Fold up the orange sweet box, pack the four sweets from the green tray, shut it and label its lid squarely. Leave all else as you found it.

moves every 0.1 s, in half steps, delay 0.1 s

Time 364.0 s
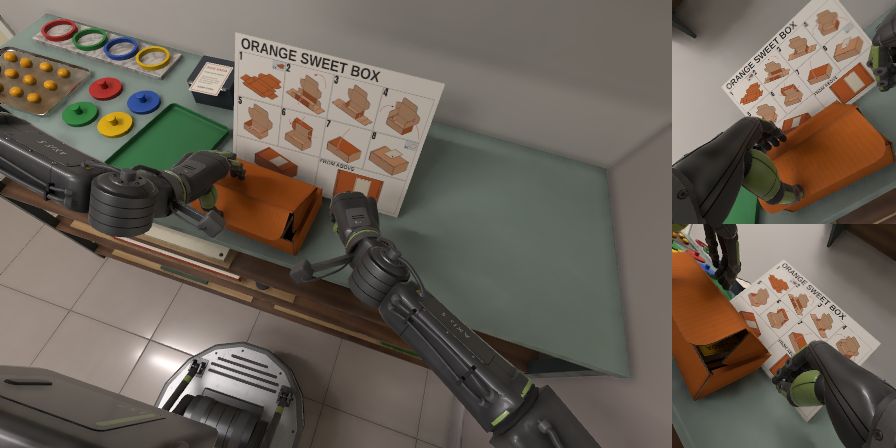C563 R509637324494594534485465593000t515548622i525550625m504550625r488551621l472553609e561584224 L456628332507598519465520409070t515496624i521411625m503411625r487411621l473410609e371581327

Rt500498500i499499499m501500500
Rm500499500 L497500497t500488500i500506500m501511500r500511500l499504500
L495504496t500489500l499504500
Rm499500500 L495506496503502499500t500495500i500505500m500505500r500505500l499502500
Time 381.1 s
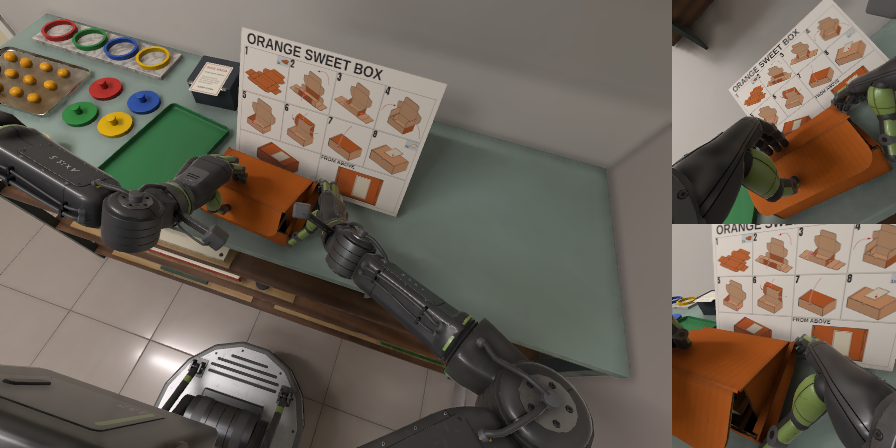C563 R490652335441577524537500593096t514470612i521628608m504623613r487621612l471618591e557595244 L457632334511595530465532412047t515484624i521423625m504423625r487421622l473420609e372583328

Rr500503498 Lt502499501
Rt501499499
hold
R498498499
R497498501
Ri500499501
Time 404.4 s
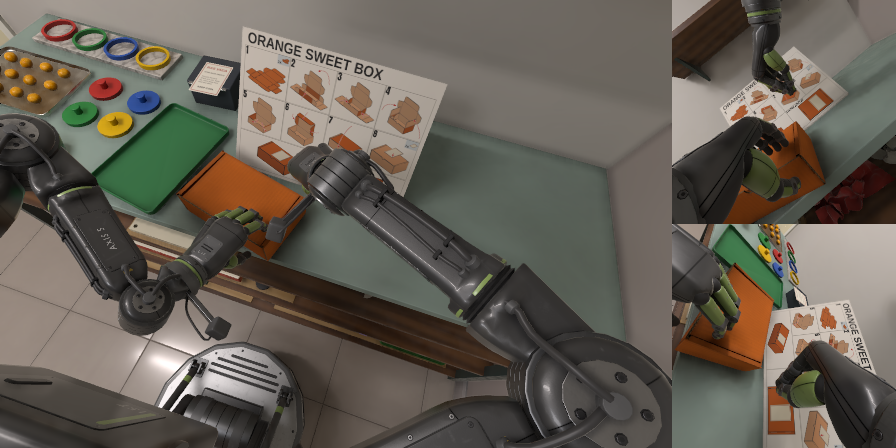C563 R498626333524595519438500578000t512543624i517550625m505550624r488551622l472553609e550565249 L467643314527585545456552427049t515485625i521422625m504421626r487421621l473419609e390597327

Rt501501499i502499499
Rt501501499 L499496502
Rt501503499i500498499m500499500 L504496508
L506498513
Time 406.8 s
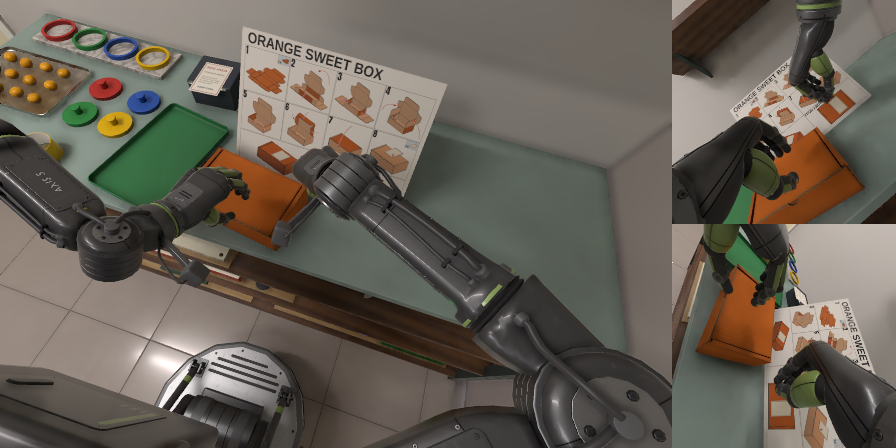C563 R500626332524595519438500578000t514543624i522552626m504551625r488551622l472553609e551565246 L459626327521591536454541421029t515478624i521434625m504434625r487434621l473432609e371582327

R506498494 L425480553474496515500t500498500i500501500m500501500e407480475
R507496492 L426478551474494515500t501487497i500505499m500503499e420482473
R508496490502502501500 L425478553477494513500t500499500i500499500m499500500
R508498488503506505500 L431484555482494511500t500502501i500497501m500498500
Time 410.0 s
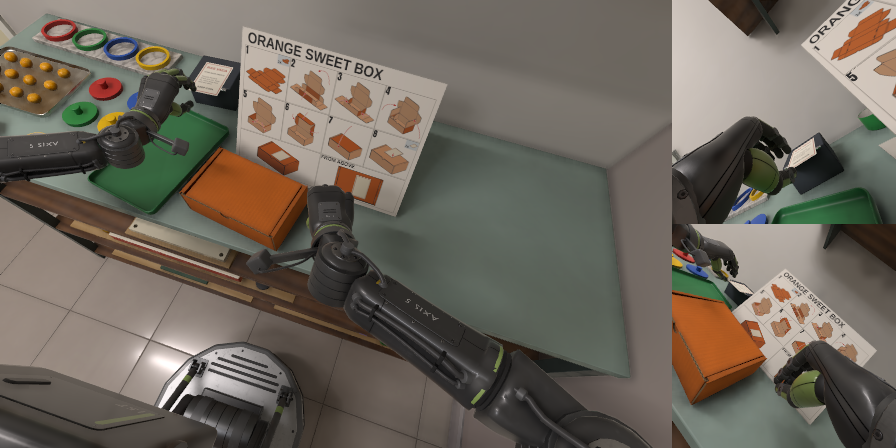C563 R499632323498594534494466594000t514543624i522552626m504551625r488551622l472553609e559582234 L421635403517567572484574435021t515471624i521436626m504435625r487435621l473433609e341605319

L506538525509500497500
L506516525507500498500
L506502525507500498500e526506511
L506500527507500498500
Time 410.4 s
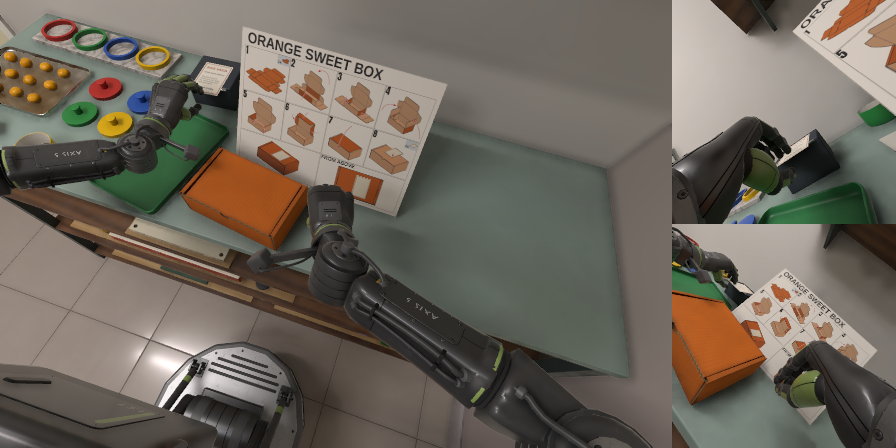C563 R499632324498594534494466594000t514543624i522552626m504551625r488551622l472553609e559582234 L422642409518562576486578439021t515471624i521436626m504435625r487435621l473433609e346611319

L505498529507500498500
L506500527507500498500
L503498516
hold
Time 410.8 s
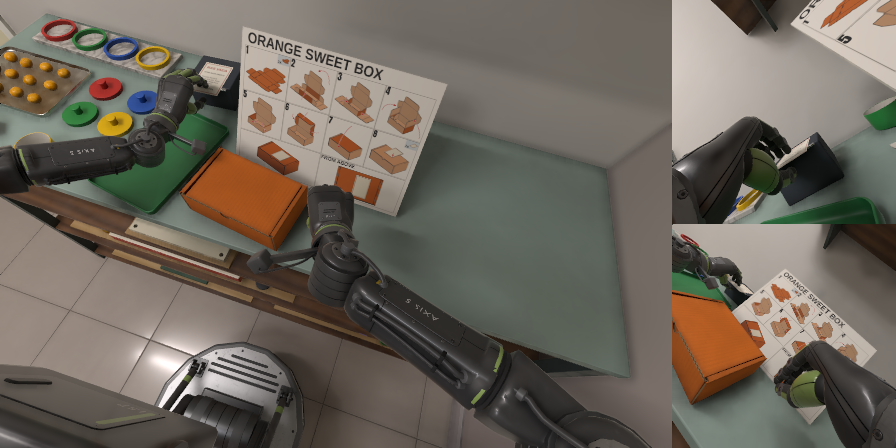C563 R499632323498594534494466594000t514543624i522552626m504551625r488551622l472553609e559582234 L424643416519558579487581443021t515471624i521436626m504435625r487435621l473433609e351613321

hold
hold
Lt500495500i500506500m500504500r500504500l500505500
hold
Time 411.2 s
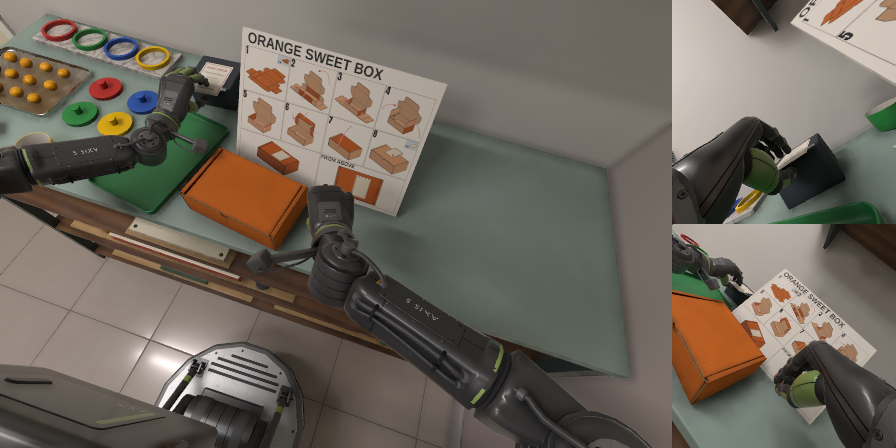C563 R499632323498594534494466594000t514543624i522552626m504551625r488551622l472553609e559582234 L424642416519558580487582444021t515471624i521436626m504435625r487435621l473433609e352613321

Li500506499m500504500r500505500l500505500
Lt500496500i500506499m500504500r500505500l500505500
Lt500496500i500505500m500504500r500505500l500505500
Lm500504500r500505500l500506500
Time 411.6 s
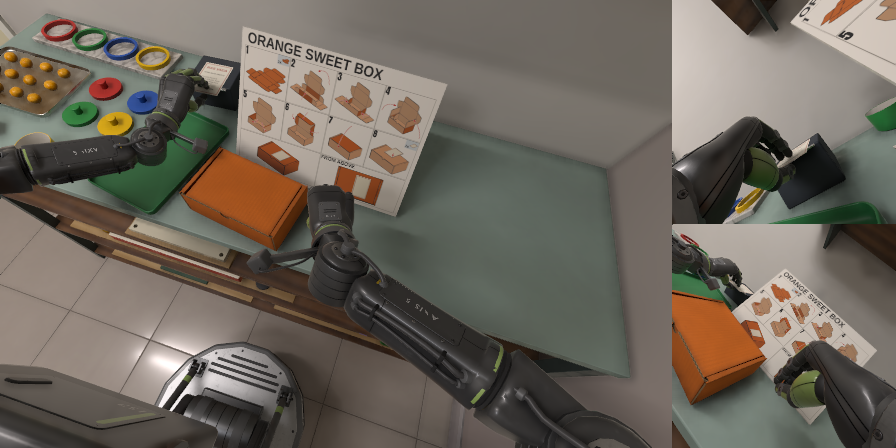C563 R499632323498594534494466594000t514543624i522552626m504551625r488551622l472553609e559582234 L424642417519558580487582444010t515466624i521443625m504440625r487440621l473439609e352613321

Lt500496500i500504500m500505500r500505500l500506500
Lt500496500i500504500r500505500
Lt500495500i500501500m500505500
Lm500504500
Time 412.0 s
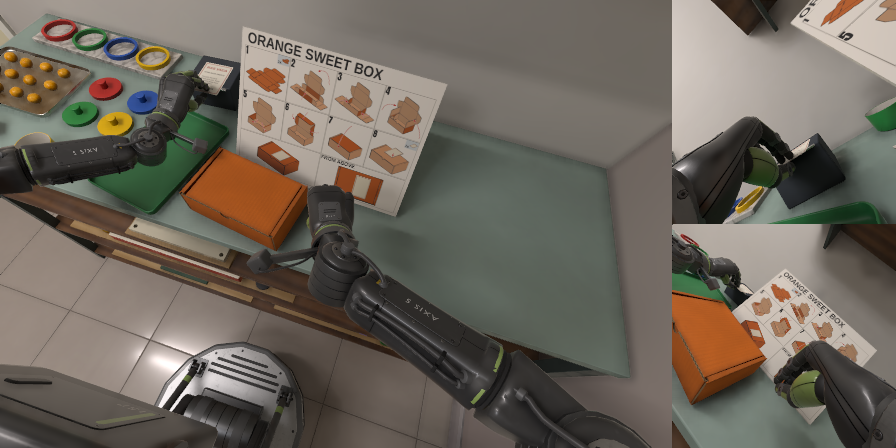C563 R499632323498594534494466594000t514543624i522552626m504551625r488551622l472553609e559582234 L424642416519558580487582444002t515463625i521446626m504445625r487447622l473446610e352613321

Lt500494498i500504498m500500499r500504500l500504500
Lt501490496i500507497m500500498
Lt501487495i499508497m500502498
hold
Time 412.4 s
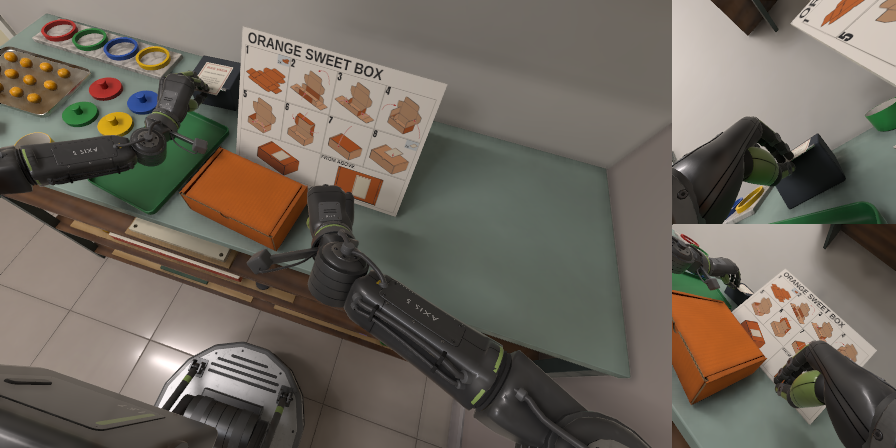C563 R499632323498594534494466594000t514543624i522552626m504551625r488551622l472553609e559582234 L424642416519558580487582444001t515463625i521448625m504446625r487450622l472449610e352613321

Li499506498r501503499
hold
hold
hold
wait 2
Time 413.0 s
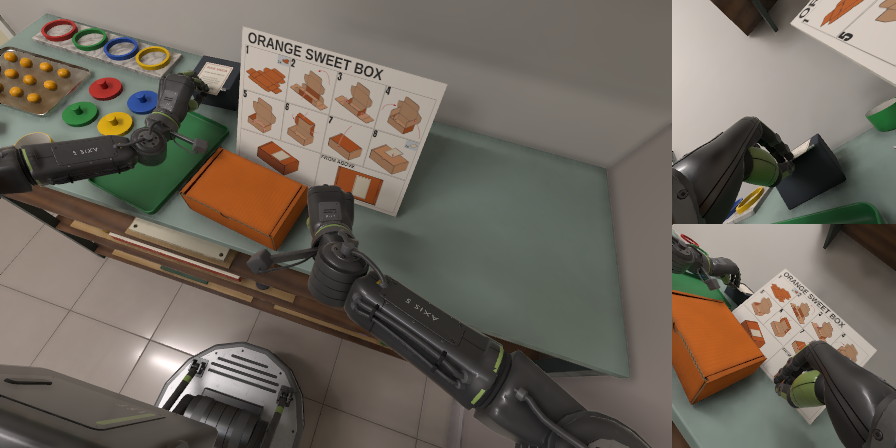C563 R499632323498594534494466594000t514543624i522552626m504551625r488551622l472553609e559582234 L424642416518558580487582444000t515462624i521448625m504447624r487450622l473450610e352613321

hold
hold
L498490499t501489497i500505499m500501500
L499480497t501490497
L499472497t501491497i500504498r501503498
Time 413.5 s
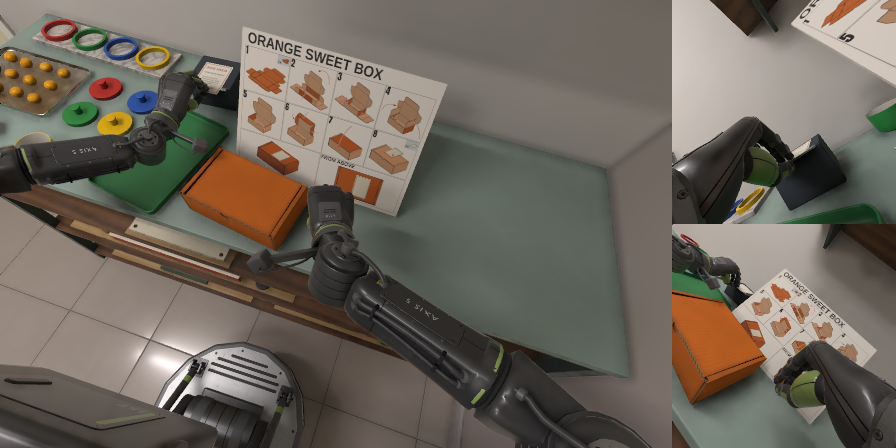C563 R499632323498594534494466594000t514543624i522552626m504551625r488551622l472553609e559582234 L424641416519558580487582444000t515461624i521448626m504447624r487450622l473450610e352613321

L499468496t500493497r501504498
L499462491r500502499
L496454486t500495498r500499500e489474503
L492448478r500499500e481468500
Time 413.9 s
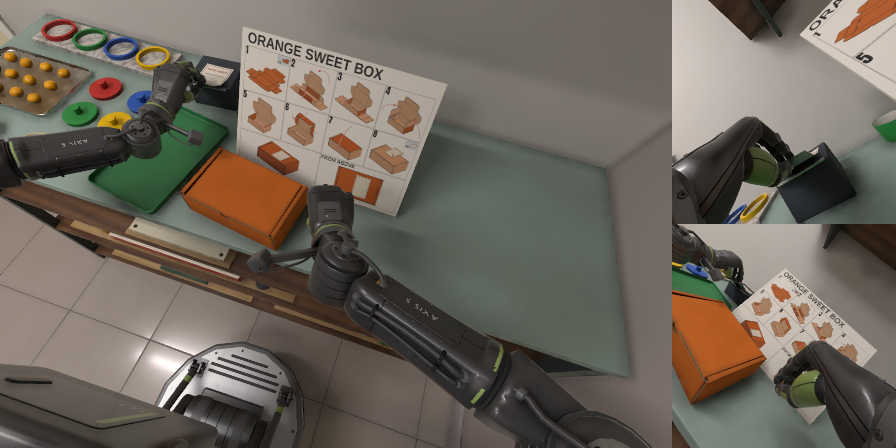C563 R499632323498594534494466594000t514543624i522552626m504551625r488551622l472553609e559582234 L424634415519558579487582444000t515460623i521448625m504447625r488453621l473450610e350610321

L493442470
L491438459
L489438446i499504499m500502499r500499500
L493458426504504499500e460482482
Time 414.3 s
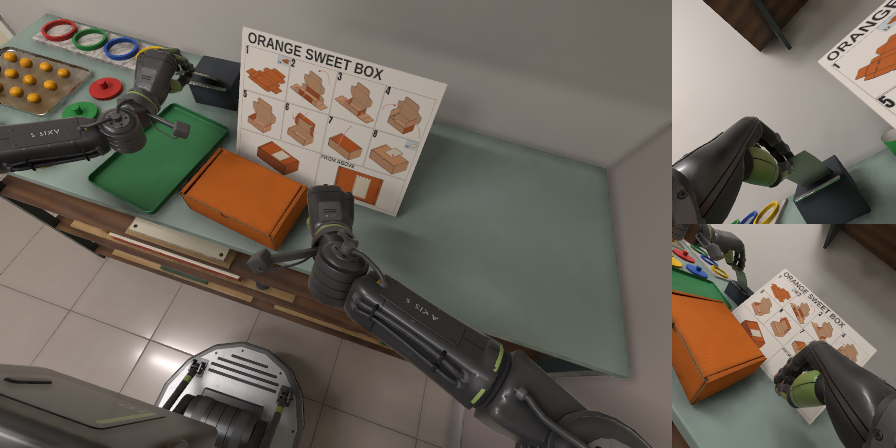C563 R499632324498594534494466594000t514543624i522552626m504551625r488551622l472553609e559582234 L422622408519558580487582444000t515460624i521448625m504447625r488452621l473450610e344603320

L501480410507506498500e459498478
L503492404507508498500e463508477
L503494404509508497500e469508479
L507496403509508497500e476508484
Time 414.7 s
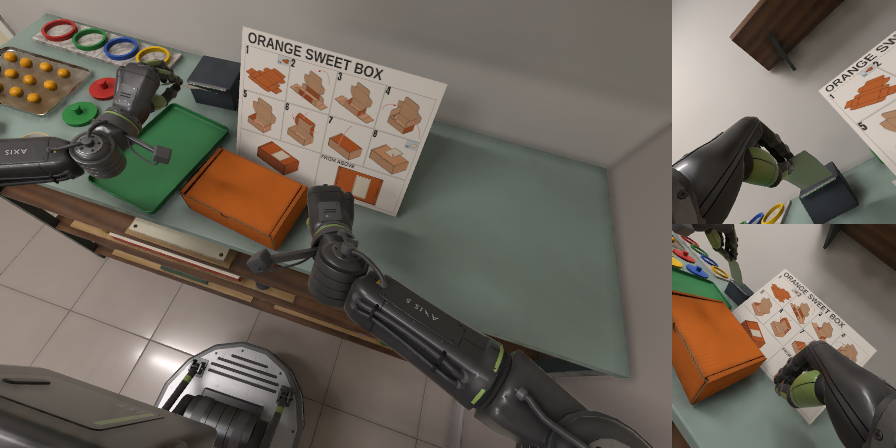C563 R499632323498594534494466594000t514543624i522552626m504551625r488551622l472553609e559582234 L422617389523554581485584449000t515460624i521448625m504447624r488451621l473450610e335602315

L513494403507508498500e485510489
L525496407507508498500e499514497
L538498411509508497500t501496499i500503499m500502499r500499500e518522508
L552502418509508497500e538528519
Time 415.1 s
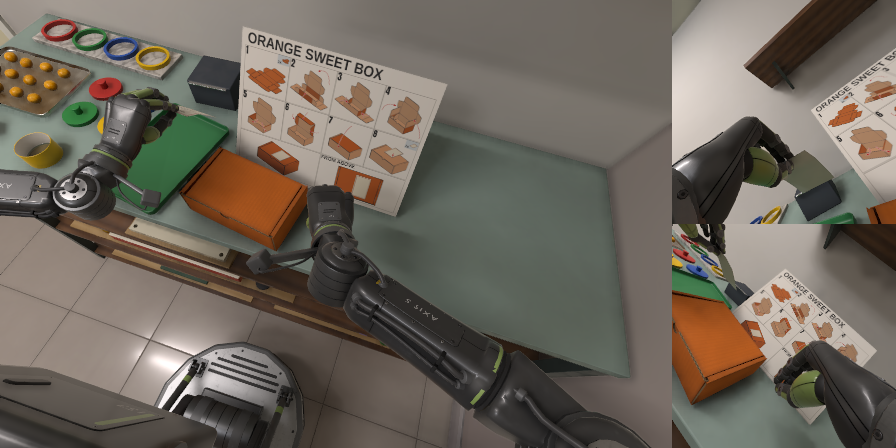C563 R499632323498594534494466594000t514543624i522552626m504551625r488551622l472553609e559582234 L426616368529548583484588455000t515460624i521448625m504447624r488451621l473450610e332604313

L563506426508508496500e554530527
R501498498 L570504435508508496500e570530530
L575506439508506496500e581536529
L577504441508506496500e587536525
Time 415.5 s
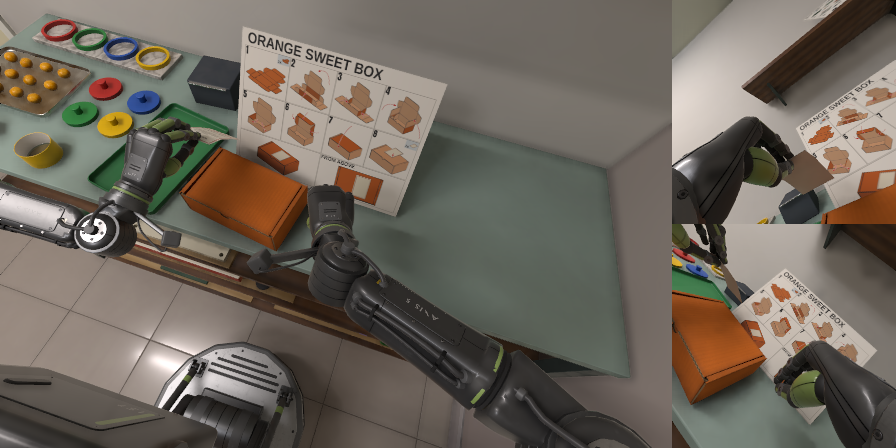C563 R499632323498594534494466594000t514543624i522552626m504551625r488551622l472553609e559582234 L441617353535542584484591461000t515460624i521448626m504448624r488450621l473450610e343610318

L574506442507506498500e589532519
L572510442507506498500e589530513
L568516447508506496500e583534504
L543528466505504497500e552532496
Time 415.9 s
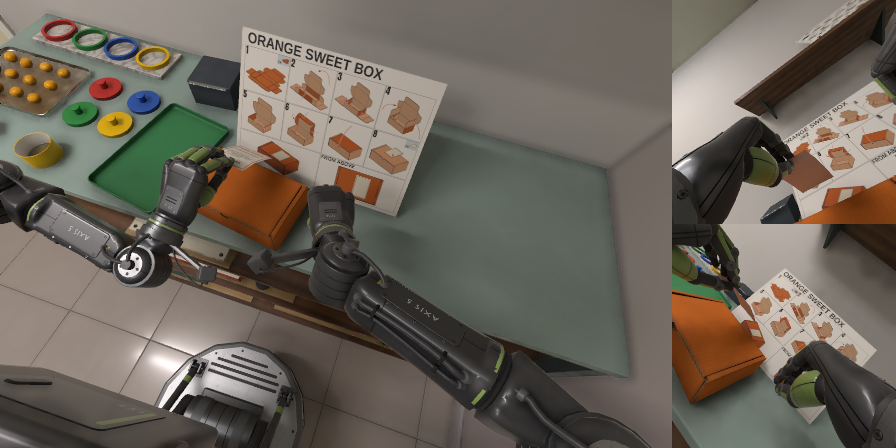C563 R499632323498594534494466594000t514543624i522552626m504551625r488551622l472553609e559582234 L458619340539536584485593467000t515460624i521448626m504448624r488450621l473450610e362618323

L516542484e520528492
L500538494e503520492
L496530494e498516493
L494524492e498512493
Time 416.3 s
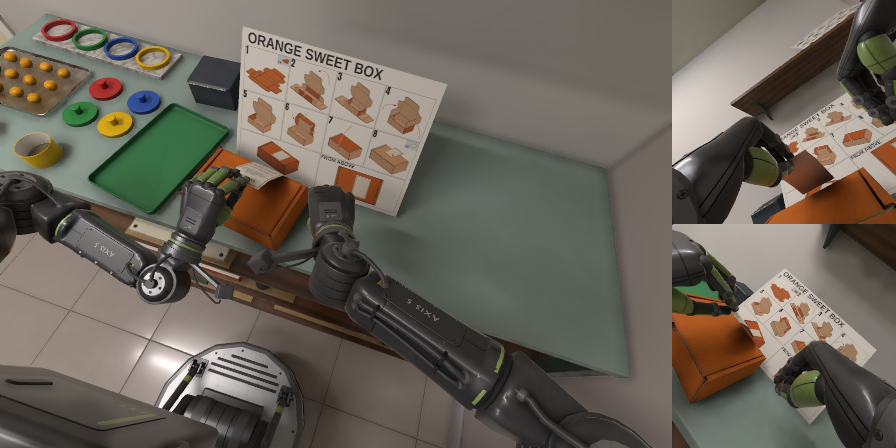C563 R499632323498594534494466594000t514543624i522552626m504551625r488551622l472553609e559582234 L462627337540535585485594468000t515460624i521448626m504448624r488450621l473450610e369624321

L494522487
L492520487
L490520486
L490520486
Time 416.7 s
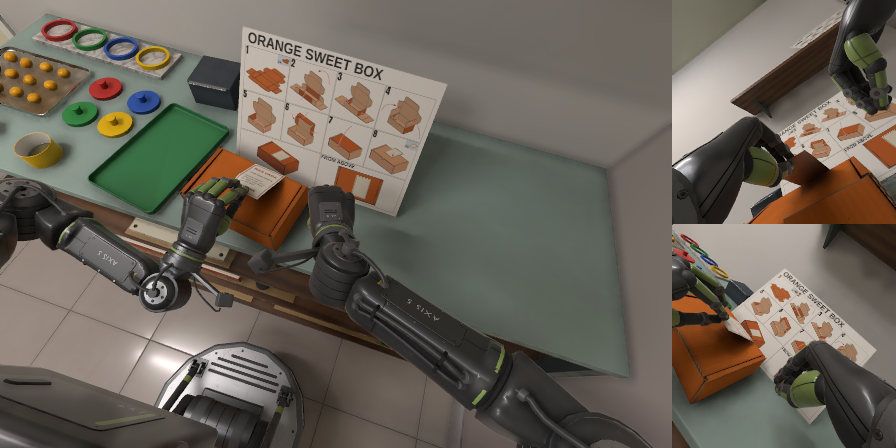C563 R499632323498594534494466594000t514543624i522552626m504551625r488551622l472553609e559582234 L461632334540535584485594468000t515460624i521448626m504448624r488450621l473450610e369627320

L492520487
L492520487
L493518489
L496512492
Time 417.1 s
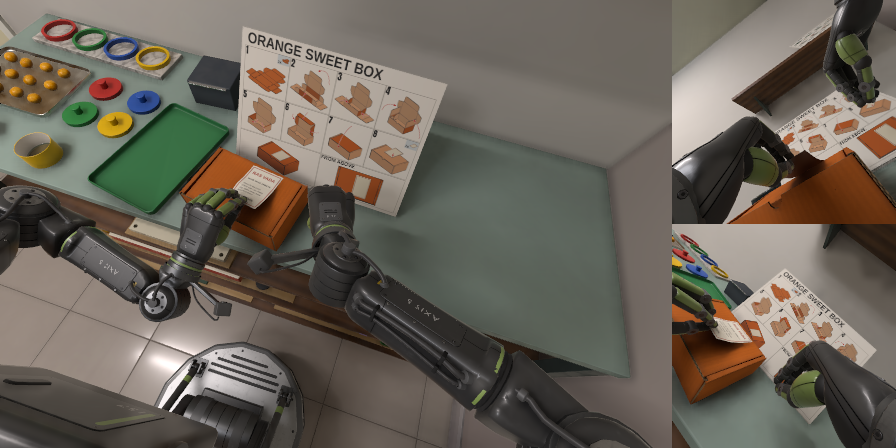C563 R499632323498594534494466594000t514543624i522552626m504551625r488551622l472553609e559582234 L459637332540535584485594468000t515460624i521448626m504448624r488450621l473450610e368630318

L497504497
hold
hold
hold
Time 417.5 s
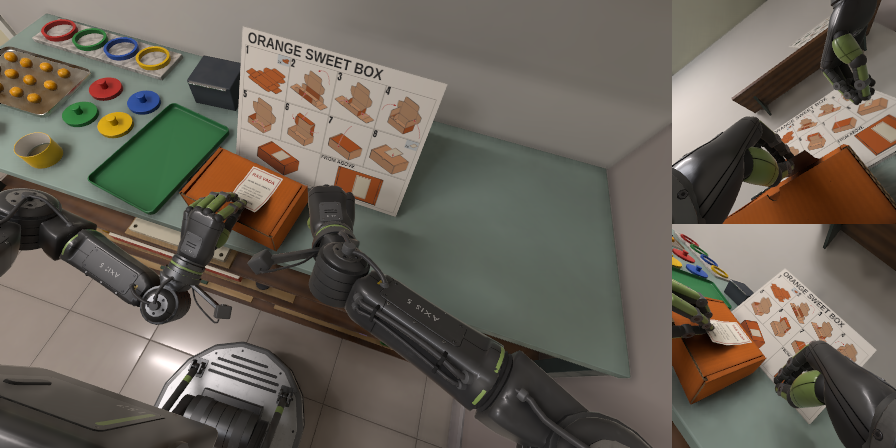C563 R499632323498594534494466594000t514543624i522552626m504551625r488551622l472553609e559582234 L459638331540535584485594468000t515460624i521448626m504448624r488450621l473450610e368631317

hold
L496496501
Le503494505
hold
hold
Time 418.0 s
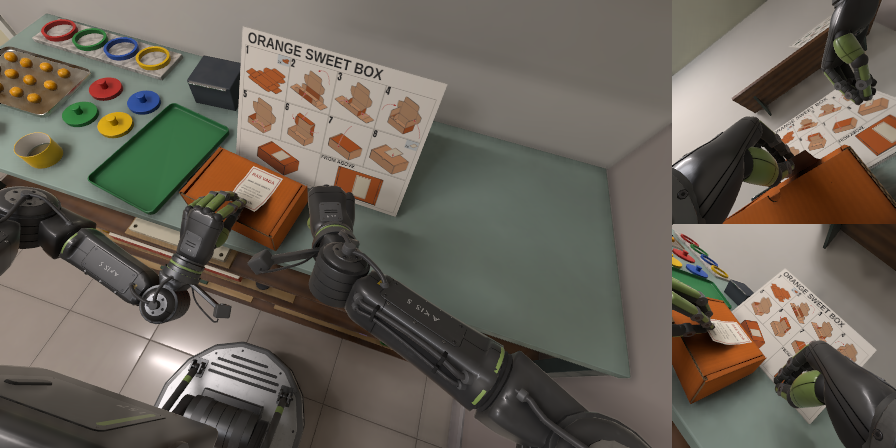C563 R499632323498594534494466594000t514543624i522552626m504551625r488551622l472553609e559582234 L459638331540535584485594468000t515460624i521448626m504448624r488450621l473450610e368631318

L498498499
R493498502501498498500
R477500513498488493500 L497498497
R460500527497476489500e484478547 L496498494
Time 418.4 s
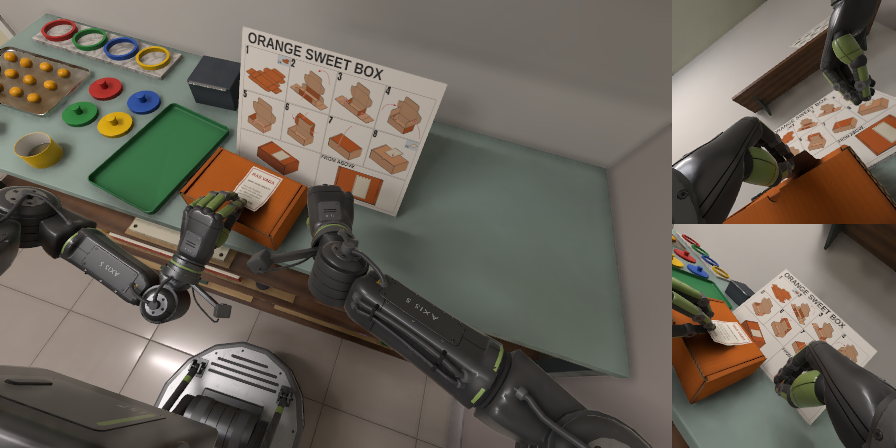C563 R499632324498594534492466594000t514543624i522552626m504551625r488551622l472553609e559582234 L459638331540535584485594468000t515460624i521448626m504448624r488450621l473450610e368631318

R453500535498470487500e480468552
R451500534498470487500e478474554 L495498496
R451500534496470486500
R451500532496470486500
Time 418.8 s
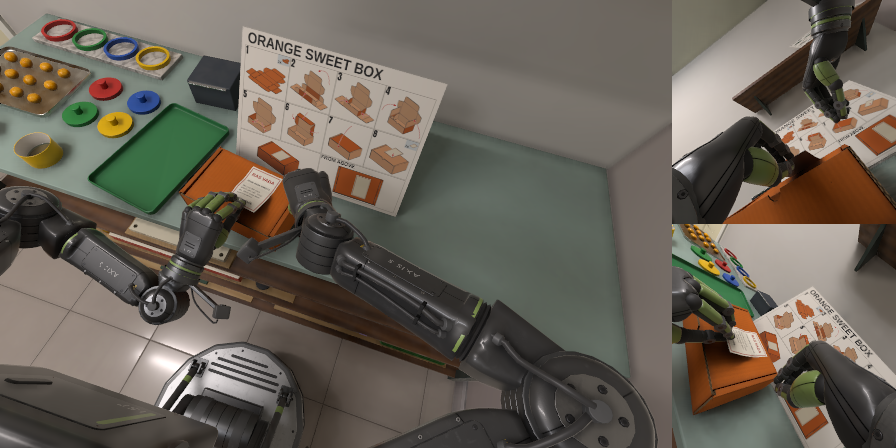C563 R489633331500595532468470590000t514543624i522552626m504551625r488551622l472553609e555576245 L459638331540535584485594468000t515460624i521448626m504448624r488450621l473450610e368631318

R451500534498468487500
R451500534498470487500
R451498534499470485500e453458554
R451500532499470485500
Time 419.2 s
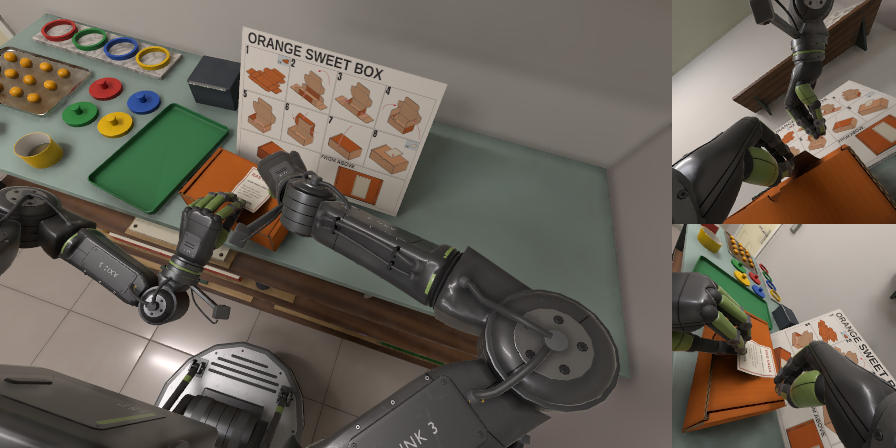C563 R478633339503596529445477580000t514543624i522552626m504551625r488551622l472553609e548570257 L459638331540535584485594468000t515460624i521448626m504448624r488450621l473450610e368631318

R454500529498472487500
R460502525497476489500 L499498497
R473506518498482493500
R481512513499488496500e484508522
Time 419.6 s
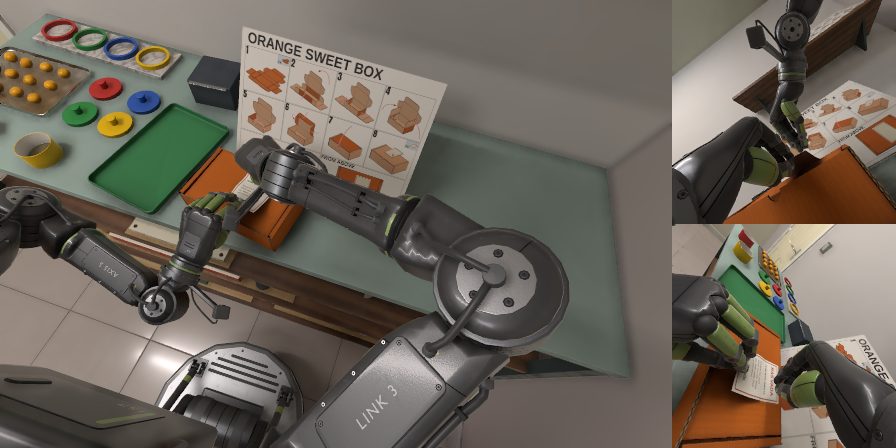C563 R470634346506596529428485568000t514543624i522552626m504551625r488551622l472553609e536562267 L459638331540535584485594468000t515460624i521448626m504448624r488450621l473450610e368631318

R490520505i500498500e501530517
R496526501501498498500e504532512
R500530500
R501530498500500500500i500497499
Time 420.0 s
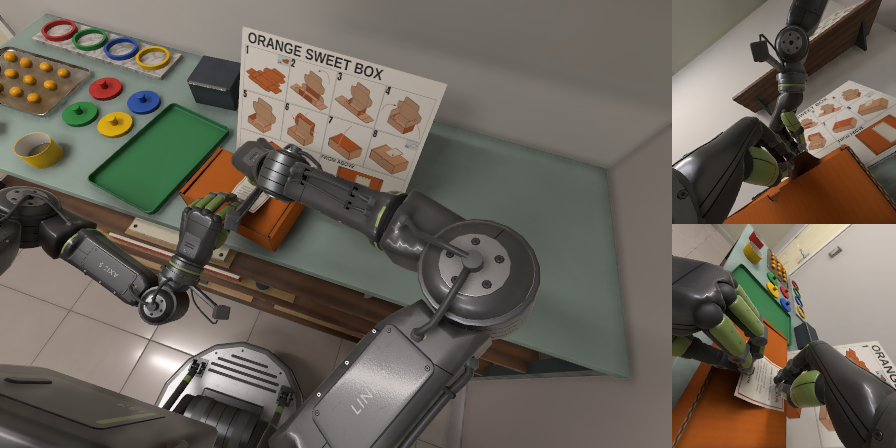C563 R468640347507596529425486565000t514543624i522552626m504551625r488551622l472553609e535565271 L459638331540535584485594468000t515460624i521448626m504448624r488450621l473450610e368631318

R499516497
hold
hold
R501510496
